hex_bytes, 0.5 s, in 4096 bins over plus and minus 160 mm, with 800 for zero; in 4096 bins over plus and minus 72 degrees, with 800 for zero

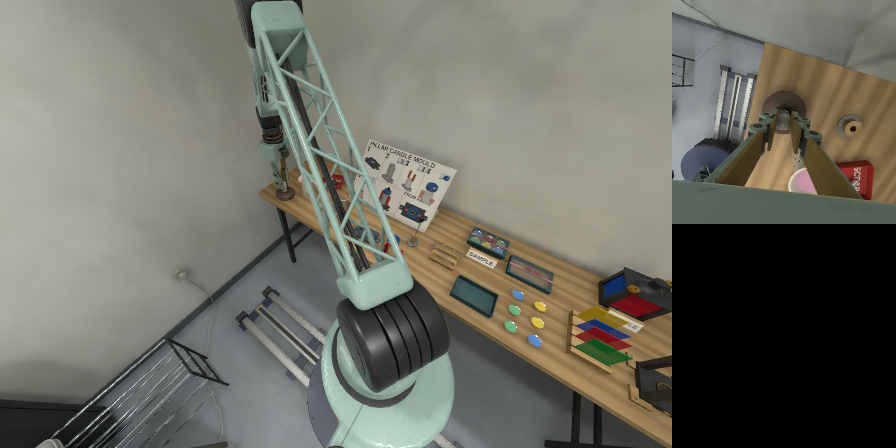R -273 728 923, -1 100 0, 49 0 87, 24. Camera 1586, 0 75 66, 100 0 0

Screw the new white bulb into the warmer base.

8048028078047FBA55CC5
